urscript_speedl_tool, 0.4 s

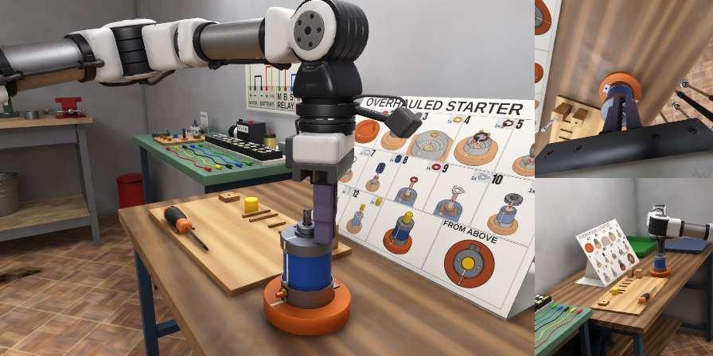R 66 174 415, 0 100 -1, -37 -1 -93, 8. Camera 298, 0 25 97, 100 2 0

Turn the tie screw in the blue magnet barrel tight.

speedl(in_tool([-0.005, 0.011, 0.000, 0.01, 0.00, 1.85]), a=5)
rq_move(255)
